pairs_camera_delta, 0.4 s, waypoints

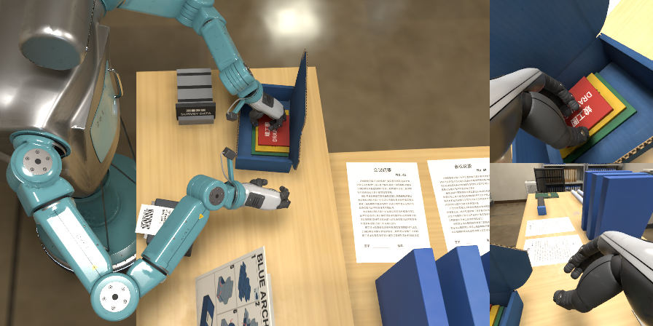R 67 58 1380, 25 -20 95, 88 45 -14, 30, tips 15 24 124, 21 69 125, 4 70 125. L 53 -107 1586, -15 40 90, -99 -11 -12, 29, tips 15 -25 124, 21 -68 125, 4 -70 125. Base. Camera 1453, 6 -41 -91

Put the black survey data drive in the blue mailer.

R: position x=+0 y=+0 z=+0 grip=-1 thumb thumb_x=+0 thumb_y=+0 thumb_z=+0 | L: position x=+3 y=-21 z=-46 rotation rx=+0.0 ry=+2.5 rz=-1.1 grip=+1 thumb thumb_x=+0 thumb_y=+1 thumb_z=+0 index index_x=+0 index_y=-1 index_z=+1 middle middle_x=+1 middle_y=+0 middle_z=+0 | base forward=+0 left=+0 turn_left=+0.0
